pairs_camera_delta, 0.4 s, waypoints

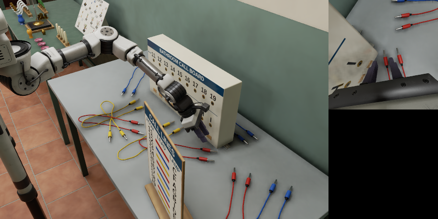R 161 105 1190, 54 75 38, -29 59 -76, 32. Base. Camera 885, -2 -80 -60

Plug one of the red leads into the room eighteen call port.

position x=+9 y=+22 z=+11 rotation rx=+0.0 ry=-0.4 rz=-0.3 | base forward=+0 left=+0 turn_left=+0.0
